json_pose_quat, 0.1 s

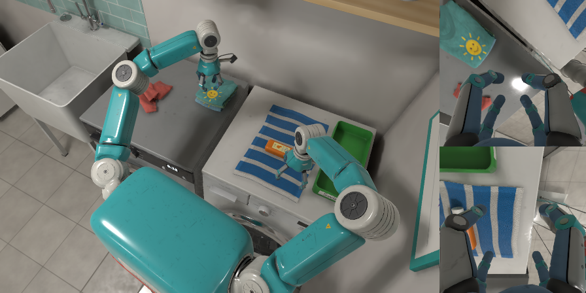R 431 -197 994, -1 0 -100, -80 60 1, 101, tips 0 -57 123, 57 0 123, 0 57 123, -57 0 123. L 530 227 1100, 0 0 -100, 0 -100 0, 40, tips 0 27 123, 26 0 123, 0 -26 123, -26 0 123. Base. Camera -111 -243 1871, 46 30 -83, 56 -83 1
{"right": {"position": [0.431, -0.197, 0.994], "rotation": [0.005, 0.446, -0.895, -0.001], "gripper": 0.101, "thumb": [0.000, -0.057, 0.123], "index": [0.057, 0.000, 0.123], "middle": [0.000, 0.057, 0.123], "ring": [-0.057, 0.000, 0.123]}, "left": {"position": [0.530, 0.227, 1.100], "rotation": [0.000, -1.000, 0.000, 0.002], "gripper": 0.040, "thumb": [0.000, 0.027, 0.123], "index": [0.026, 0.000, 0.123], "middle": [0.000, -0.026, 0.123], "ring": [-0.026, 0.000, 0.123]}, "base": [0.000, 0.000, 0.000]}

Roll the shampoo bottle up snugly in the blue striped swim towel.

{"right": {"position": [0.431, -0.196, 0.994], "rotation": [0.005, 0.446, -0.895, 0.000], "gripper": 0.100}, "left": {"position": [0.530, 0.228, 1.100], "rotation": [0.000, -1.000, 0.000, 0.000], "middle": [0.000, -0.027, 0.123]}, "base": [0.012, 0.003, -0.057]}
